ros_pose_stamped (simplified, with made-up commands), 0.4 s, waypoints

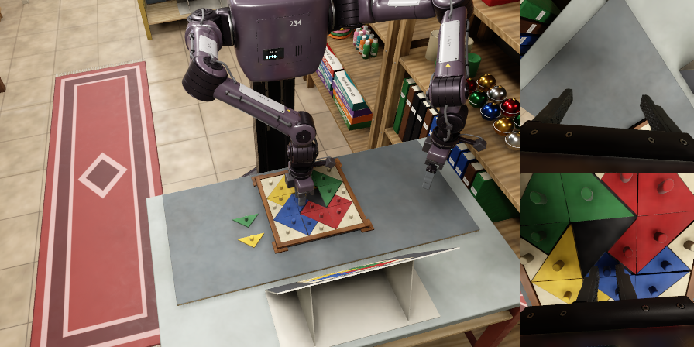R 456 -19 39, 0 0 -100, 100 7 0, 24. L 538 347 160, 0 0 -100, 75 -66 0, 100. Base. Camera 1328 -243 1153, -67 8 -74, 17 98 -5
right_pose: {position: {x: 0.4556, y: -0.0194, z: 0.0392}, orientation: {x: 0.681, y: 0.732, z: -0.002, w: 0.001}}
right_gripper: {position: 0.0240}
left_pose: {position: {x: 0.5379, y: 0.3474, z: 0.1596}, orientation: {x: -0.912, y: -0.411, z: 0.002, w: 0.000}}
left_gripper: {position: 0.1002}
base: {forward: 0.0000, left: 0.0000, turn_left: 0.000}

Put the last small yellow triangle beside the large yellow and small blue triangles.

right_pose: {position: {x: 0.4667, y: -0.0377, z: 0.0672}, orientation: {x: 0.743, y: 0.669, z: 0.000, w: 0.002}}
left_pose: {position: {x: 0.5376, y: 0.3475, z: 0.1597}, orientation: {x: -0.912, y: -0.411, z: 0.002, w: 0.000}}
base: {forward: 0.0000, left: 0.0000, turn_left: 0.001}
